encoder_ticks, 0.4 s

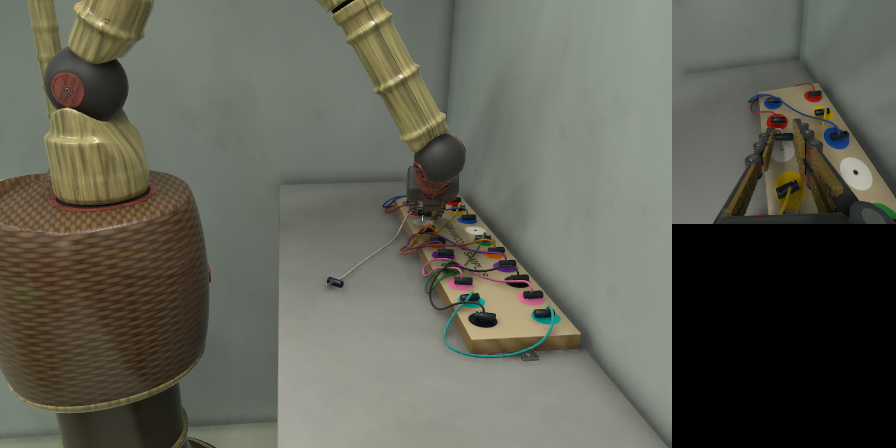R joints 28 30 42 78 68 60 36, 650 -80 58, 36 71 -60, 89 -45 0, 28. Torso joints 203. Base. Camera 55 -1056 475, 35 86 -37, 93 -37 0
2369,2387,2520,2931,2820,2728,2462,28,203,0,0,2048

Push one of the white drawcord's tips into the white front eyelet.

2363,2375,2514,2940,2794,2703,2488,27,203,0,0,2048
